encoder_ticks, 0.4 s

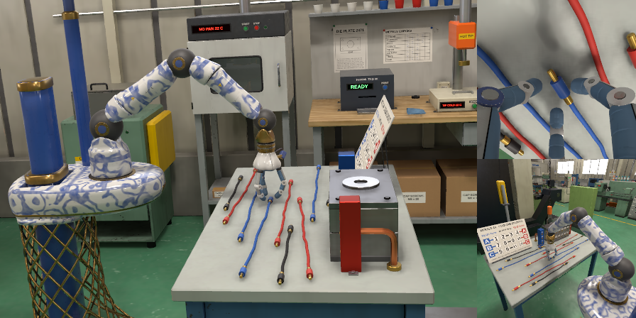R joints 2 49 -6 85 6 47 57, 592 -57 869, -1 0 -100, 39 -92 0, 40, tips 0 -28 147, 24 14 147, -24 14 146. Torso joints 559. Base. Camera 610 -2053 1525, -5 97 -26, 100 4 -6
2072,2600,1978,3014,2118,2585,2696,40,0,-28,147,24,14,147,-24,14,146,559,0,0,2048

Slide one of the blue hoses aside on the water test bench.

2072,2608,1979,3014,2119,2577,2696,40,0,-28,147,25,14,147,-24,14,147,559,0,0,2048
